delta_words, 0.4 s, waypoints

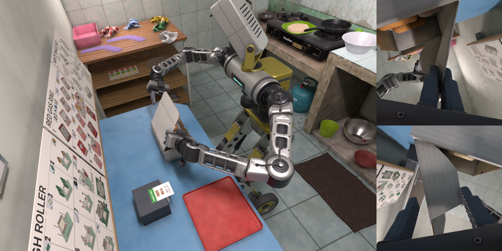R -201 690 914, 15 30 -94, 80 53 30, 60. L -143 692 703, -50 29 82, -80 -53 -29, 7. Base. Camera 832, -6 68 73, 100 9 0

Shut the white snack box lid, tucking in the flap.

R left 4 up 78 away 23 tipaway 19 cw 5 tipright 1 close 4 L down 1 tipaway 0 close 6 B500500500
